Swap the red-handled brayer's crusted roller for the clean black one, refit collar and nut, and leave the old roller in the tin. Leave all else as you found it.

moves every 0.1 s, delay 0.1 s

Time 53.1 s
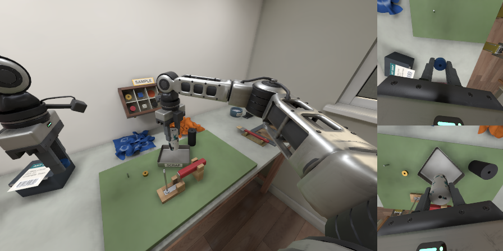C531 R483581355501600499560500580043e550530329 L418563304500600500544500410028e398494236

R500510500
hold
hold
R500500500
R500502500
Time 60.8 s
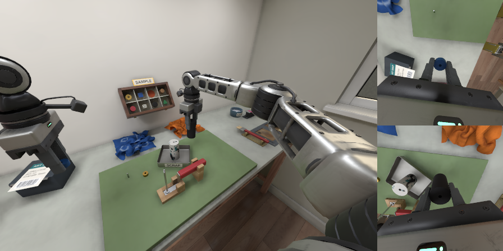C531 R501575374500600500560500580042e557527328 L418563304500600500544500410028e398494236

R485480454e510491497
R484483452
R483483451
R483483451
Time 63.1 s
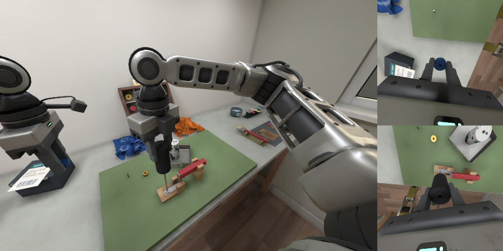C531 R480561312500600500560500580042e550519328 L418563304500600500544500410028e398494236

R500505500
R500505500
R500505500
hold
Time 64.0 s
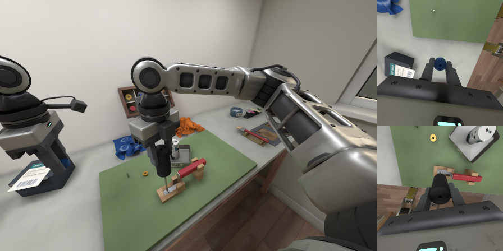C531 R480565312500600500560500580042e550520328 L418563304500600500544500410028e398494236

R501527500
R501541500
R501555500
R498502504500500500500
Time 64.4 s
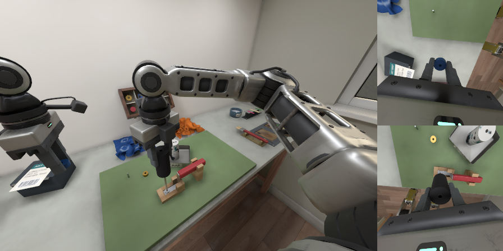C531 R480566313499600502560499580042e550521329 L418563304500600501544501410028e398494237

hold
R499502502
hold
hold
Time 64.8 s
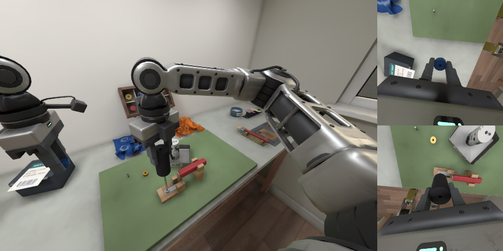C531 R480565313499600502560499580042e550521328 L418563304500600500544500410028e398494236

R501501500499500500500
R501500499
R501499498499500499500
R501499498
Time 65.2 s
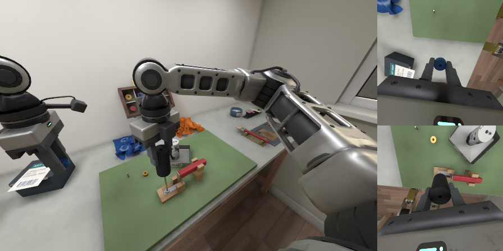C531 R480565313499600500560500580042e550521328 L418563304500600500544500410028e398494236

R501499499
hold
hold
hold
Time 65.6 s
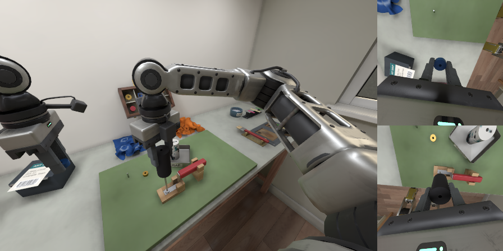C531 R480565312500600500560500580042e550521328 L418563304500600500544500410028e398494236

R500500500
R500503500
R500505500
R500506500
R500505500
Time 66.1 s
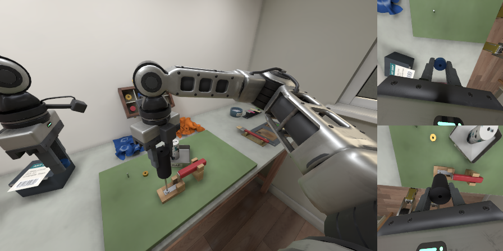C531 R480567312500600500560500580042e550522328 L418563304500600500544500410028e398494236

R500504500
hold
hold
hold
R500507500
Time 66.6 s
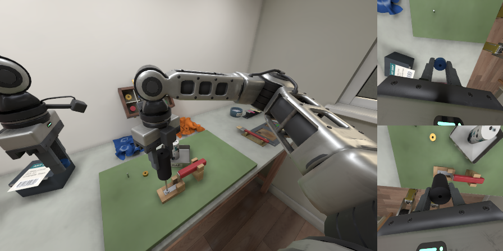C531 R480568312500600500560500580042e550522328 L418563304500600500544500410028e398494236

R500515500
R500521500
R500524500
R500525500
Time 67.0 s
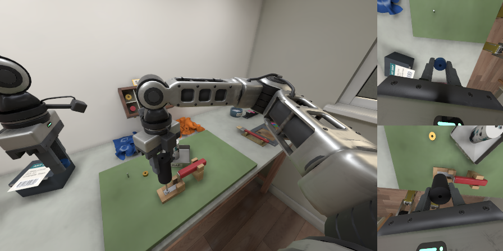C531 R480575313500600500560500580042e550527329 L418563304500600500544500410028e398494236

R500524500
R500522500e501508501
R500519500e499505500
R500514500
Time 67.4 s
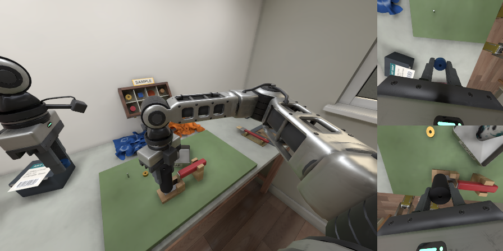C531 R480587313500600500560500580042e551532329 L418564304500600500544500410028e398494236

R500509500
R500503500
hold
hold
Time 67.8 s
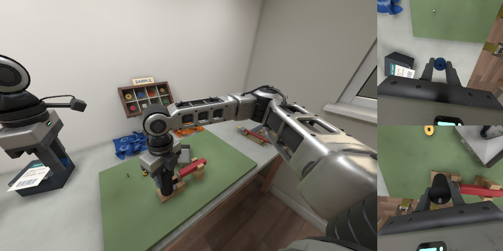C531 R480589313500600500560500580042e551532329 L418563304500600500544500410028e398494236

R500501500500500500514
hold
hold
hold
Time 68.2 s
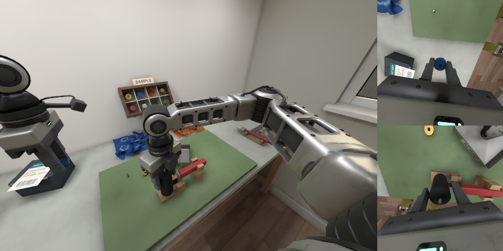C531 R480589313500600500560500580056e551532329 L418563304500600500544500410028e398494236

R500495500
R500486500
R500474500
R500462500
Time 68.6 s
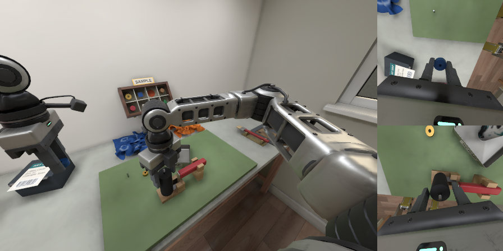C531 R480583312500600500560500580056e551529329 L418563304500600500544500410028e398494236

R498455502
R494456505
R487468510
R479487516
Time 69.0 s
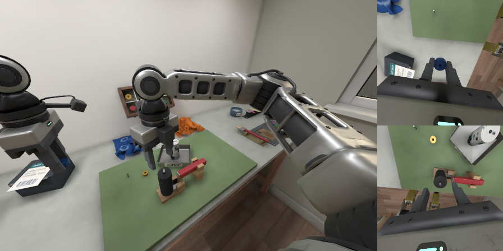C531 R477565315500600500560500580056e548521328 L418563304500600500544500410028e398494236

R473508520500500499484e476500500
R470525524e473507500
R468534525
R469539524
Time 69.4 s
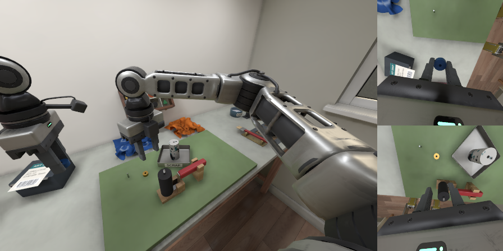C531 R465574325501600500560500580040e536525328 L418563304500600500544500410028e398494236

R474541520
R481545515
R488542510
R494532505
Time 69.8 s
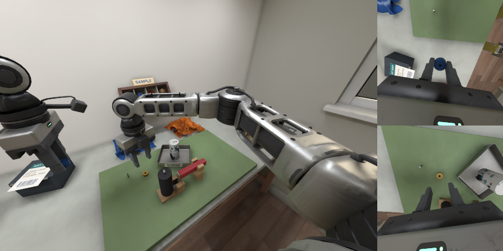C531 R456592332501600500560500580040e527534327 L418563304500600500544500410028e398494236

R498519501
R500508500
hold
R500500500
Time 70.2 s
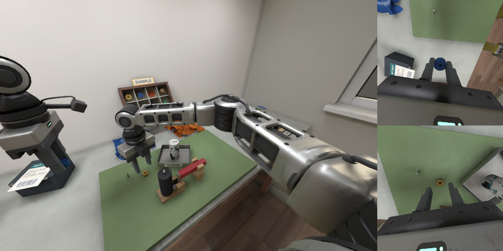C531 R455597332500600500560500580040e527537327 L418563304500600500544500410028e398494236

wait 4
R500505500e500498500
R500511500
R500516500
R500519500
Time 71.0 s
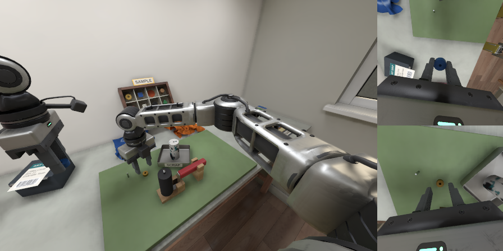C531 R455600332500600500560500580040e527538327 L418563304500600500544500410028e398494236

R500517500
R500513500
R500507500
hold
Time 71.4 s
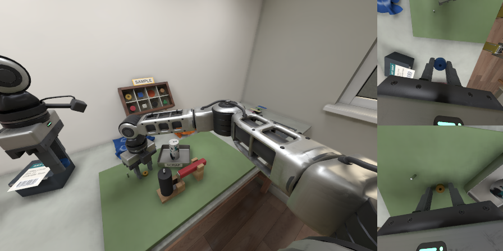C531 R455607332501600500560500580040e526541327 L418563304500600500544500410028e398494236

hold
R500500500500500501474
hold
R500500500500500500500
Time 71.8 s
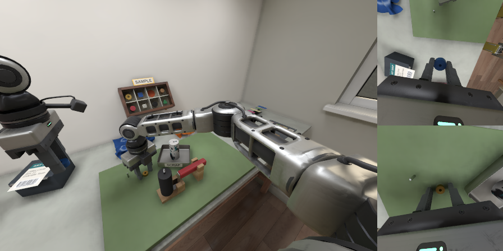C531 R455607332500600500560500580020e527541327 L418563304500600500544500410028e398494236

hold
hold
R500500500500500500493
R500500500500500500504
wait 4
R500490500
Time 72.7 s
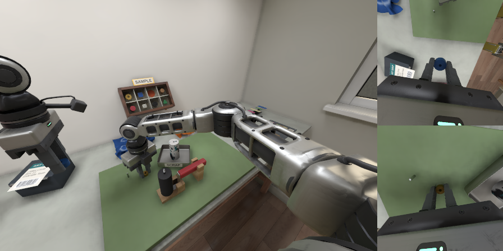C531 R455607332500600500560500580020e526541327 L418563304500600500544500410028e398494236

R501479499
R505466496
R509458493
R516455488e516474503
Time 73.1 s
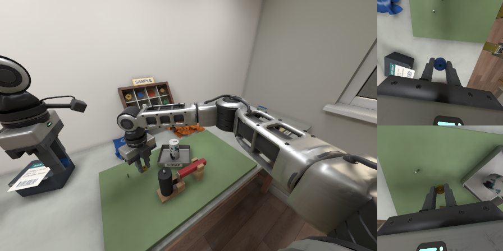C531 R457593331500600500560500580020e530535328 L418563304500600500544500410028e398494236

R522457482
R527459479
R529461478
R530463477
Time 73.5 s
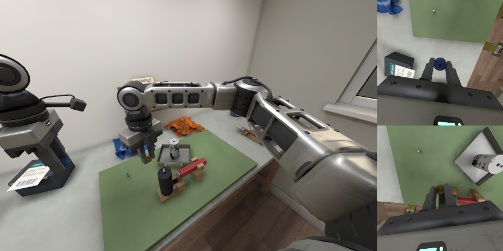C531 R468574322499600501560500580020e540524329 L418562304500600500544500410028e398494236

R528466478
R524475482
R519487486
R511502491
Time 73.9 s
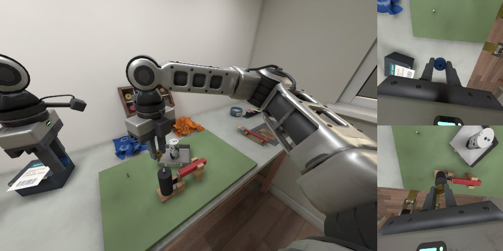C531 R479563314500600500560500580020e549520328 L418563304500600500544500410028e398494236

R505512496
R502511499
hold
hold
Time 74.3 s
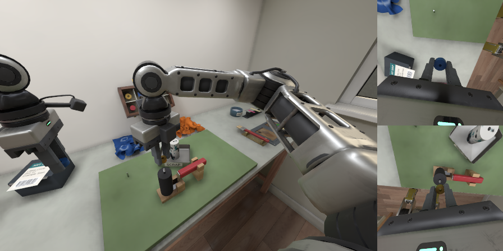C531 R480566313500600500560500580020e550522328 L418563304500600500544500410028e398494236

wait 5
R499502500
R499503500
R499505500
R500506500
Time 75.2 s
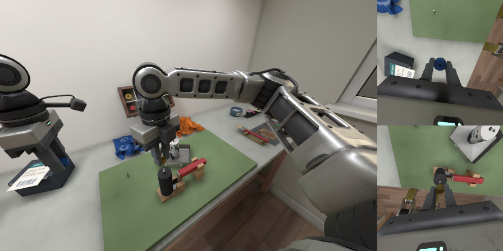C531 R480567313500600500560500580020e550522328 L418563304500600500544500410028e398494236

R500506500
R500505500
R500505500
R500506500
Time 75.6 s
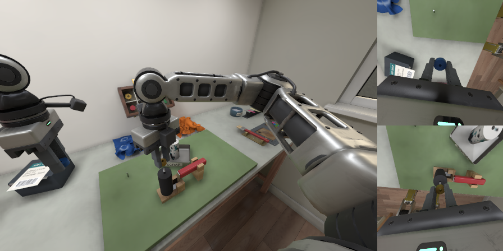C531 R480570313500600500560500580020e550523329 L418563304500600500544500410028e398494236

R500506500
R500505500
R500505500
R500506500
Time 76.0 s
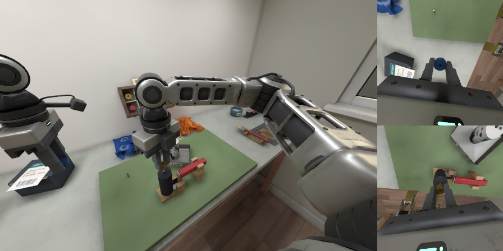C531 R480572313500600500560500580020e550525329 L418563304500600500544500410028e398494236

R500506500
R500505500
R500505500
R500506500
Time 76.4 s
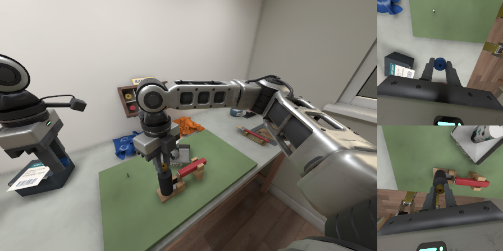C531 R480575313500600500560500580020e550526329 L418563304500600500544500410028e398494236

R500506500
R500505500
R500505500
R500506500
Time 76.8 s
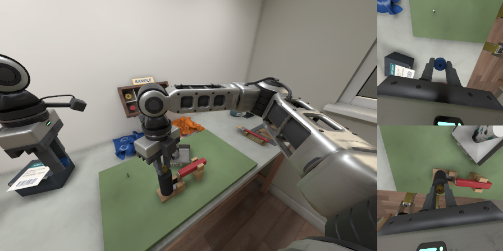C531 R480577313500600500560500580020e550527329 L418563304500600500544500410028e398494236

R500506500
R501508500
R500500500
hold
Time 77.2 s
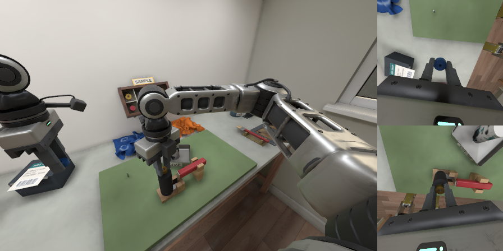C531 R480578313500600500560500580020e550528329 L418563304500600500544500410028e398494236

hold
hold
hold
hold
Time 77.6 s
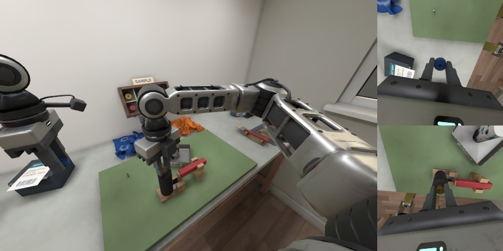C531 R480578313500600500560500580020e550527329 L418562304500600500544500410028e398494236

R501501500
R501503500
R501505500
R500506500
R500505500
hold
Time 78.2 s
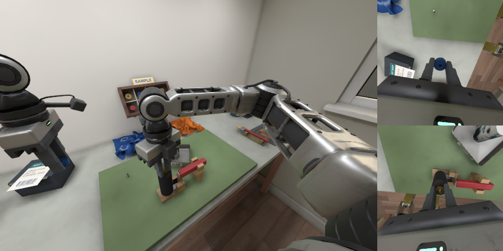C531 R480580313500600500560500580020e550528329 L418562304500600500544500410028e398493236

hold
R500500500
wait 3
R500500500500500500517
hold
hold
